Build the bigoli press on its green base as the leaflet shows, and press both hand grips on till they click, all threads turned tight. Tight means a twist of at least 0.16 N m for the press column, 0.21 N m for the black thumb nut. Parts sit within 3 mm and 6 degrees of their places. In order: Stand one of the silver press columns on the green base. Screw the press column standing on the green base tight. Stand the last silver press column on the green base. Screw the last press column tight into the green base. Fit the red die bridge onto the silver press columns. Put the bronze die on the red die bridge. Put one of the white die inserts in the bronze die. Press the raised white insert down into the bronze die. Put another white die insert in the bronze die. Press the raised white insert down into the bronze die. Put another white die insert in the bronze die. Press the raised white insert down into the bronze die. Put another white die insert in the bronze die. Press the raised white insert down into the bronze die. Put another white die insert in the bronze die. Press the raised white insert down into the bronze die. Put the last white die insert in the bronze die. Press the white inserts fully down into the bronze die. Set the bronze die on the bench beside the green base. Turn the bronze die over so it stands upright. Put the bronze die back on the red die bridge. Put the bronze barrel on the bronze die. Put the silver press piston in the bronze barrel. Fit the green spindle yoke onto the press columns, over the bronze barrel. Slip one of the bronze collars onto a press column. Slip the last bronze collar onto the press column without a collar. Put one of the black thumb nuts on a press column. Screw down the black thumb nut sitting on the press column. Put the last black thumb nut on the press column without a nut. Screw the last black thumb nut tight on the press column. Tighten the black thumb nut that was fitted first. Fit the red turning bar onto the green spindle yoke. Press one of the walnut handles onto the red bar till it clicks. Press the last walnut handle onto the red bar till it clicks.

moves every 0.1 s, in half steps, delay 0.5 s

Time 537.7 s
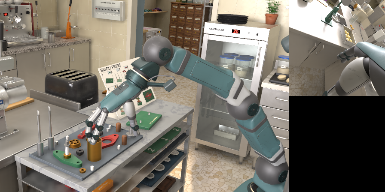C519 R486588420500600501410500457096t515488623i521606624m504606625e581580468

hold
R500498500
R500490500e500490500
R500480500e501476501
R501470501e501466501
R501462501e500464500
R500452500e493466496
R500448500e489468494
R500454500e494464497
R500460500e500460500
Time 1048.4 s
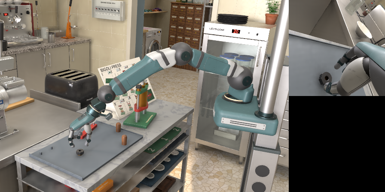C519 R442654527500600500405500467024t515520624i515574625m507544574e542562565

R500518500
hold
hold
Rt500505500i500495500
hold
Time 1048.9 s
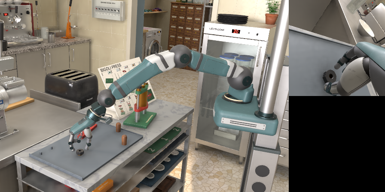C519 R442660527500600500405500467024t515520624i515574625m507544574e541565565

Rt500505500i500495500
Rt500505500i500495500
Rt500505500i500495500
Rt500505500i500495500
Rt501503499i501496499
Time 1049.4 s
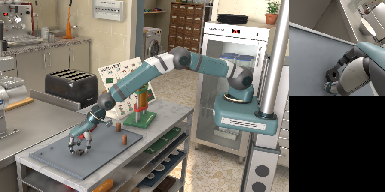C519 R442662527500600500405500467021t515522625i515572625m507544574e541567565

Rt501508498i502491498m500500498
Rt501513496i502487496m500500497
Rm500500497
Rt501514496i501486496m500500497
Rm500500497
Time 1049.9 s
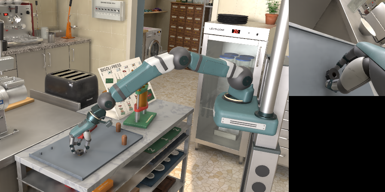C519 R442662527500600500405500467014t515526625i515567626m507544574e541567565

Rm500500497
hold
Rm500500497
R500496500
R502484502m500500497
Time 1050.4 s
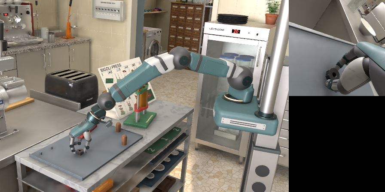C519 R442662527500600500405500467013t515527624i515566625m507544570e541567565

R505470507
R515464526500504500500m500501498
R526464544500506498500
R535458563500508500500
R542452578500510500500
R546448581500510498500
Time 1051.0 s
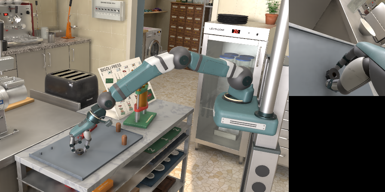C519 R442661527500600500405500467013t515527624i515566625m507544565e541565565

R547448583502510498500
R547448583500512498500
R547448585500512500500
R545448586500512500500
R545448586502514498500
